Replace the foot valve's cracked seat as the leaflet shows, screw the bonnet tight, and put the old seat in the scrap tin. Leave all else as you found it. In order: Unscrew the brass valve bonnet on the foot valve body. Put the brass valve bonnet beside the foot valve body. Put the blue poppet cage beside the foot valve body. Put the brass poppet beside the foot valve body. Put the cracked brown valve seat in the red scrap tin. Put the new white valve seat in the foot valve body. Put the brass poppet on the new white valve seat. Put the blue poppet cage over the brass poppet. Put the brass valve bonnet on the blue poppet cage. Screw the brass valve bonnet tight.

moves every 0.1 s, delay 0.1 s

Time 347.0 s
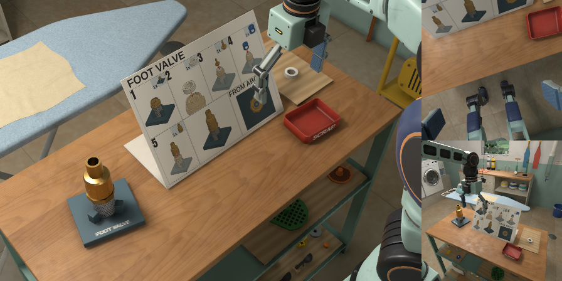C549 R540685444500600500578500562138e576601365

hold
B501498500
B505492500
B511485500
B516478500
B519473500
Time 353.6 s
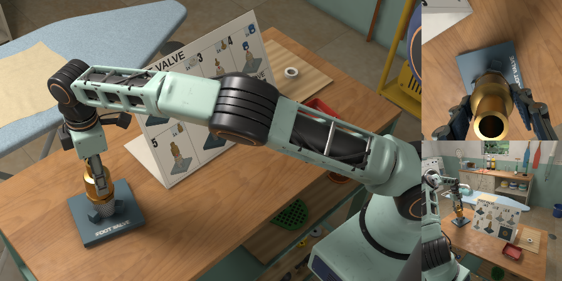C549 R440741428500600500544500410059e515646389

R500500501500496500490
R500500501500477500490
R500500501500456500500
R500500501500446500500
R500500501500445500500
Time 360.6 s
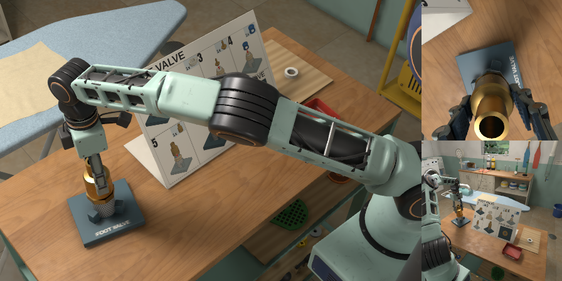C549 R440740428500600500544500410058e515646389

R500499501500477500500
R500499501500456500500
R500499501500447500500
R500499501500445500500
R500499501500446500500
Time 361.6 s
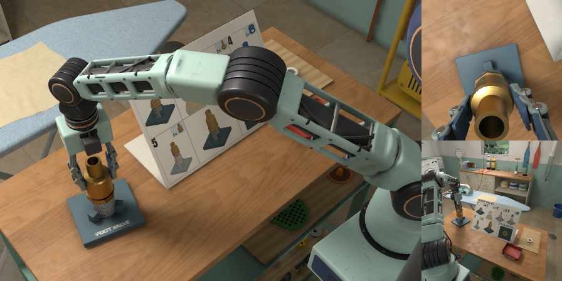C549 R440740428500600500583500555058e518642398

R500499500500446499500
R501499500500445500500e502498508
R501499501500446500500
R501499501500446499500
R501499501500446499500
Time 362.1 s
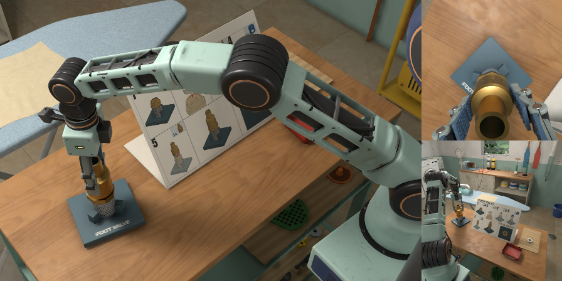C549 R440740428500600500484500599058e520641405

R501499501500446499500
R501499501500445500500
R501499501500445500500
R501499501500446499500
R501499501500446499500
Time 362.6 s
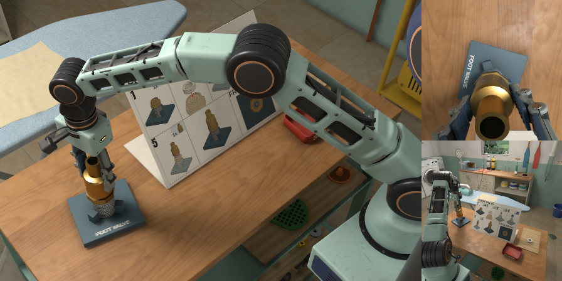C549 R440740428500600500411500545058e522641411

R501499501500446499500
R501499501500446499500
R501499501500445499500
R501499501500450499500
R501499501500469499500
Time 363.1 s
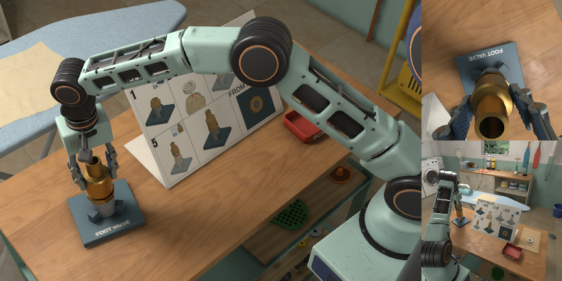C549 R440739428499600500415500447058e523641417

R501499501500489499500
hold
hold
R501499501500501500518
hold
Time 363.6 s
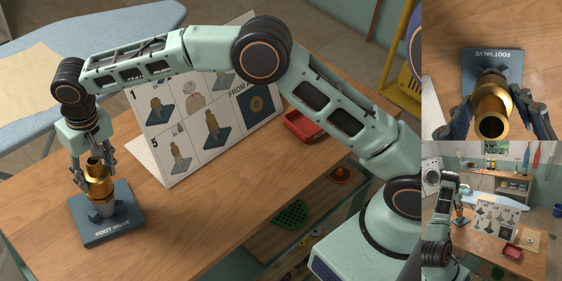C549 R440739428500600500427500432058e524642419

R500500500
hold
R500501499500504499500
R501500500500523500500
R500500500500544500500e497497487
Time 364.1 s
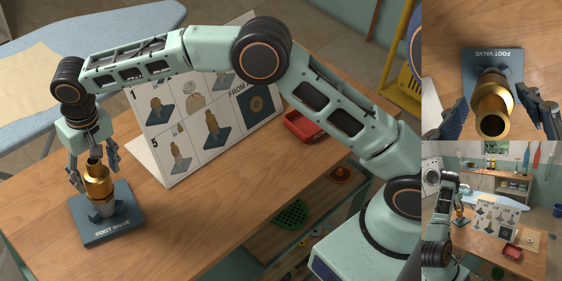C549 R440739428500600500422500437076e523642419

R500500500500553500500
R499500499500554501500
R500500500501554501500
R500499500500554500500
R500500500500554500500
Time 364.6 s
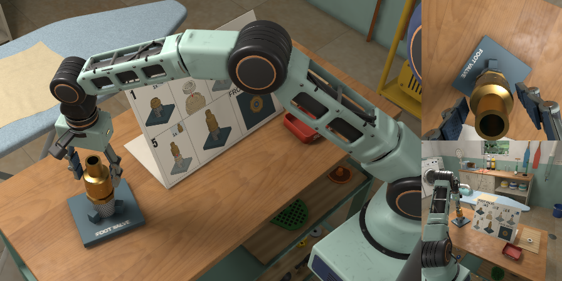C549 R440739428500600500405500532076e522640412

R500501500500555500500
R500500499500554500500
R500500500500554500500
R500500500500554500500
R500500500500554501500
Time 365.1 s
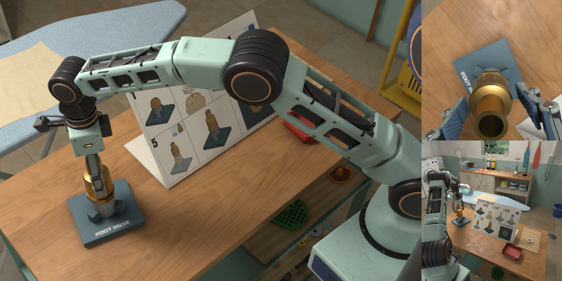C549 R440739428500600500480500598076e520641407

R500500500500554501500
R500500500500555500500e496503485
R500501500500554500500
R500500500500554500500
R500499501500554500500
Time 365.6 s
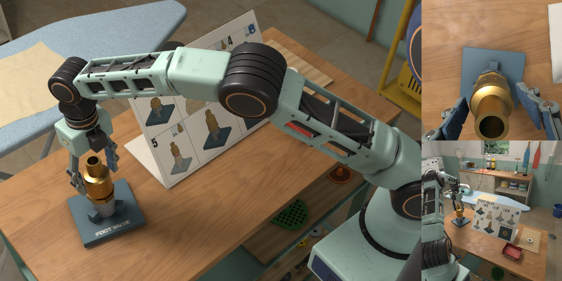C549 R440740428500600500575500567076e519641400

R499500500500554500500
R500501499500554500500
R500501500500554500500
R500500500500554500500
R500500500501554500500
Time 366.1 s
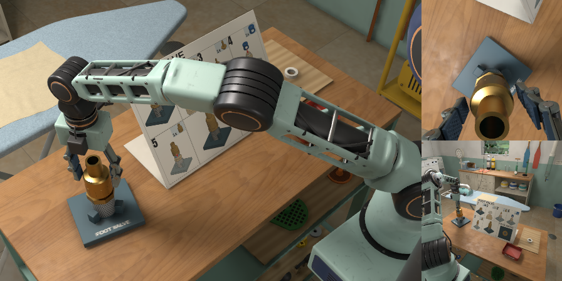C549 R440740428500600499595500469076e517644394

R500500500501554501500e496505486
R500500500500551501500
R500500500500531500500
R500500500500511500500
hold
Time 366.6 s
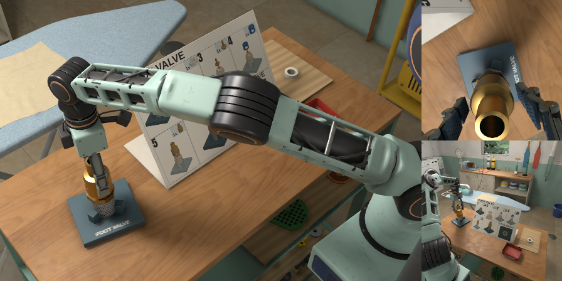C549 R440740428500600500544500410076e515646389

R500500500500499500460
R500500500500499500460
R500500501500500500460
R500500500500500500460
R500500501500500500490
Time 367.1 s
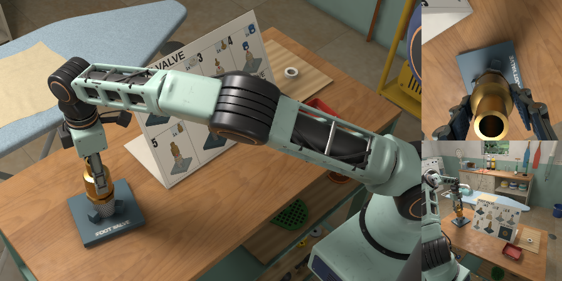C549 R440740428500600500544500410058e515646389

R500500501500500500490
R500500501500496500490
R500500501500477500500
R500500501500456500500
R500500501500447499500
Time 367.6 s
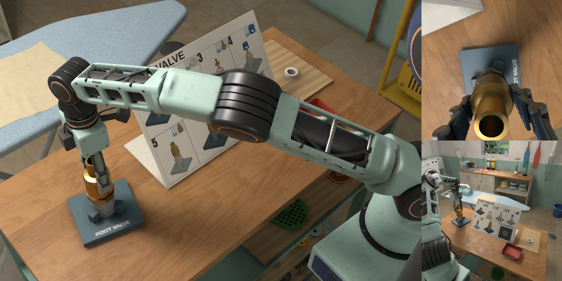C549 R440740428500600500565500424058e516645390

R500500501500446499500
R500500501500445500500
R500500501500445500500
R500500501500446499500e502498509
R500500501500445499500
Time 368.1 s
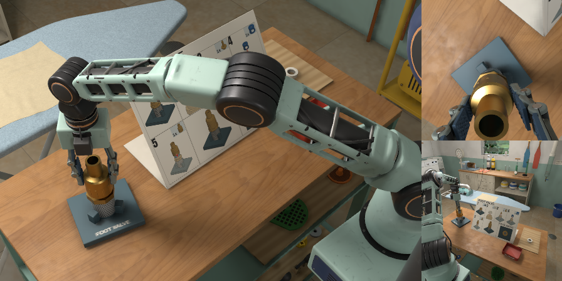C549 R440739428500600500599500516058e518642396

R500500501500445499500
R500500501500445499500
R500500501501445499500
R500500501501446500500
R500500501500446500500
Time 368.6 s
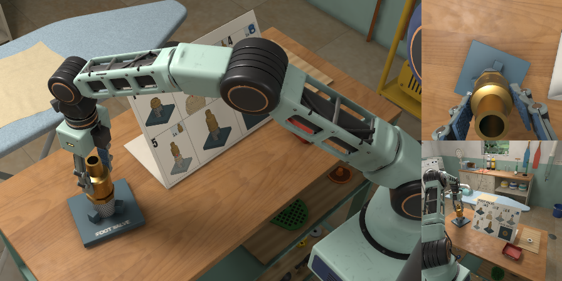C549 R440739428500600500535500594058e519641402

R500499501500445499500
R500499501500446499500
R500500501500446500500e502500508
R500499501500445500500
R500499501500445500500
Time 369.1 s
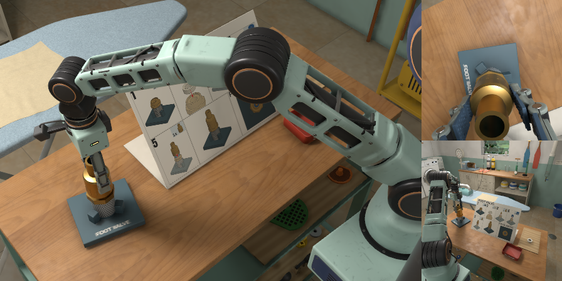C549 R440739428500600500437500577058e521640408

R500499501500446499500
R500500500500447499500
R500500500500446499500
R501500501500445499500
R501500501500445499500
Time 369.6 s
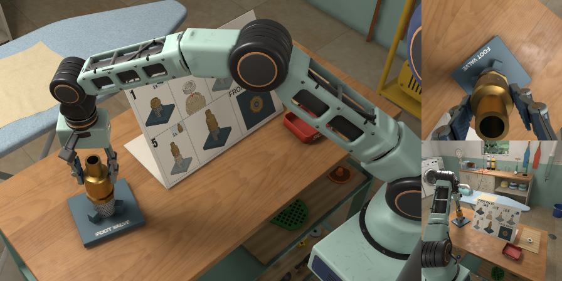C549 R440739428499600500401499484058e523641414

R501500501500450499500
R501500500500469499500
hold
hold
R501500500500500499500
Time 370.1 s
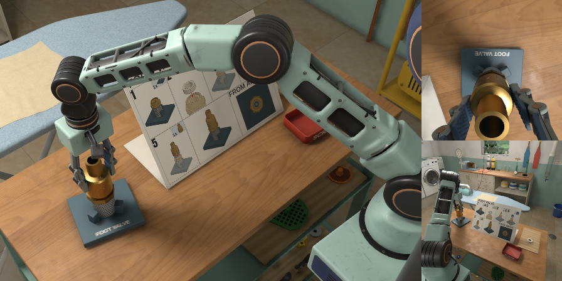C549 R440739428499600500427499432058e524641419

hold
hold
R501500500501500499518
hold
hold
hold
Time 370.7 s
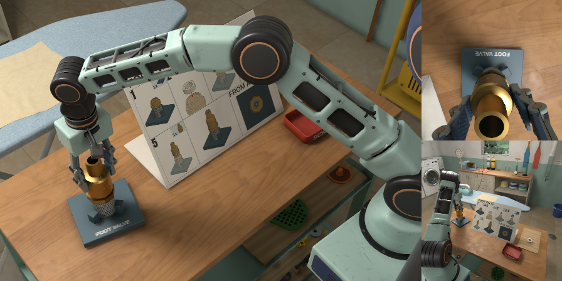C549 R440739428499600500427500432058e524642419

hold
hold
hold
hold
R499500500500504500500
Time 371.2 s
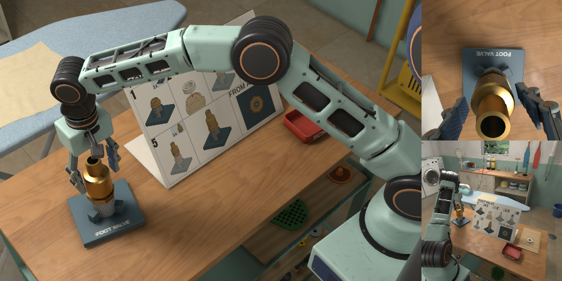C549 R440739428500600500427500432076e524642418

R500500500500523500500
R500500500500544501500
R500499499500553501500
R500499500500555501500
R500500500500554500500
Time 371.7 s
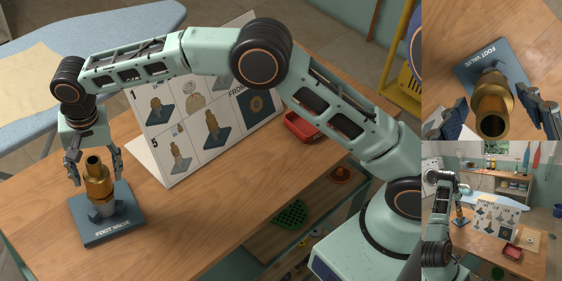C549 R440739428500600500400500491076e523641415

R500501500500554500500e495500485
R500501500500554500500
R500499500500554500500
R500500500500555501500
R499500500500554501500
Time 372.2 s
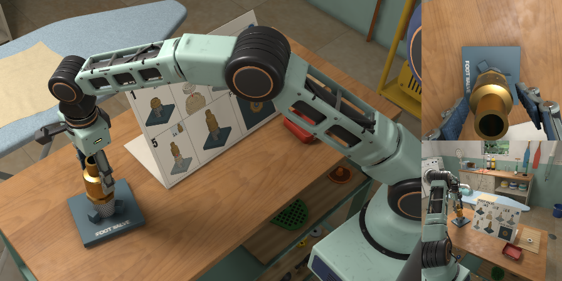C549 R440739428500600500442500582076e521640409

R500500500500554500500
R500500500500554500500
R500500500500554500500
R500500500500555500500
R500501500500555500500
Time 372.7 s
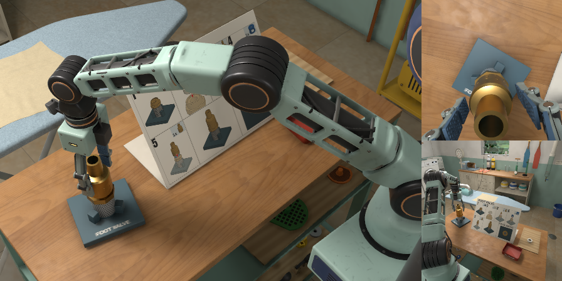C549 R440739428500600500541500591076e520641403

R500500500500554500500e496503486
R500500500500554501500
R499500500501553501500
R500500500500554500500
R500500500500554500500
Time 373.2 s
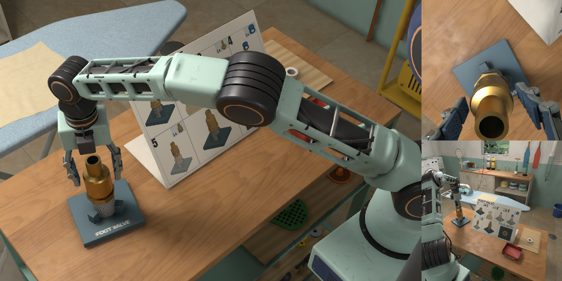C549 R440739428500600500599500511076e518642396

R500500500500554500500
R500500499500554500500
R500501500500554501500
R500501500500551501460
R500500500500532500460
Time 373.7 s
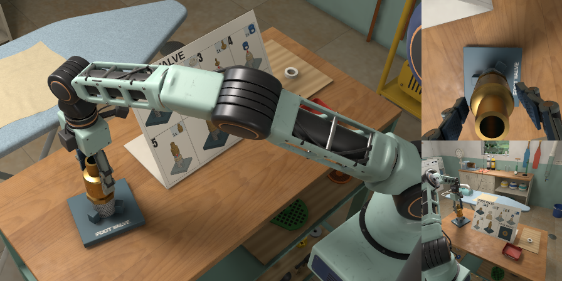C549 R440739429499600500552500415076e516645390

R500500500500510500460
R500500500500501500460
R500500501500500500460
R500500501500500500490
R500500501500496500490
